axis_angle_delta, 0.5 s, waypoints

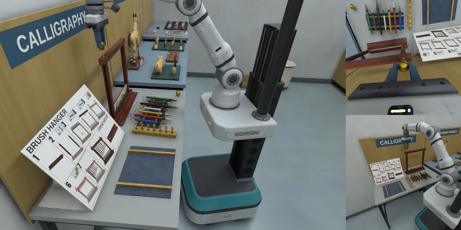R 658 -21 413, 0 0 -100, 29 96 0, 29. Base. Camera 508 957 687, -14 -82 -56, -99 16 2

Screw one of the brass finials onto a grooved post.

position: 0.0 0.0 -1.3; rotation: 0.50 -0.71 -0.50 0.1; gripper: 0.0
base: 0.0 0.0 0.0
